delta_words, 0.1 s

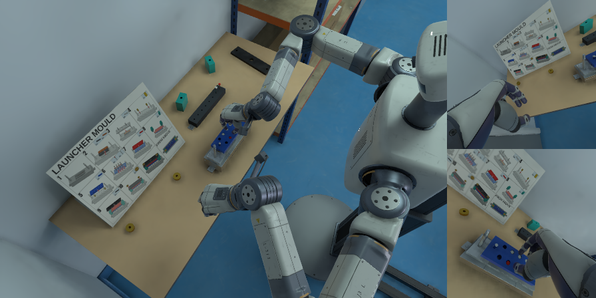R 22 919 634, -5 100 2, -85 -5 53, 9, tips 15 30 124, 15 63 125, 6 43 74, -10 40 66, -22 39 60. L -15 802 298, 1 100 0, 96 -1 -29, 23, tips 14 -28 125, 24 -65 125, 6 -66 126, -10 -40 66, -22 -39 60. Base. Camera 1045, 0 86 51, 100 0 0

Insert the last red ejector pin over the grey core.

R left 6 away 46 tipnear 1 close 1t500500500i500500500m500500500r500500500l501500500 L left 1 up 1 away 1 open 1t500501499i500500500m500500499r500500500l500500499
